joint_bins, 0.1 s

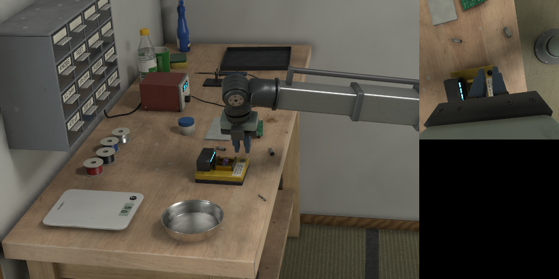R joints -61 101 149 179 -23 -105 -79, 510 653 72, 29 -26 -92, -71 -70 -3, 18. Camera -901 1611 932, 77 -47 -44, -54 -84 -6

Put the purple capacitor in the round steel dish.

126 128 131 131 127 133 132 49
